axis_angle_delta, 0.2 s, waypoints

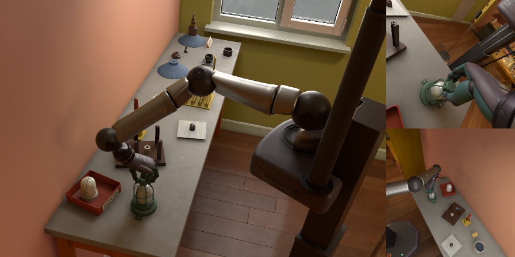R 475 279 141, 0 0 -100, -63 -78 0, 24, tips 16 24 124, 24 63 125, 6 64 125, -10 43 56, -22 42 51. Base. Camera -237 965 1134, 48 -64 -61, -76 -64 7

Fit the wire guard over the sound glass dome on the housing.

position: 0.0 0.2 -0.1; rotation: 0.01 0.00 -1.00 33.5; gripper: 0.9; thumb: 0.1 2.1 -0.6; index: -0.3 -1.4 -0.5; middle: 0.0 -1.2 -0.4; ring: 0.0 0.0 0.0; little: 0.0 0.0 0.0
base: 0.0 0.0 0.0
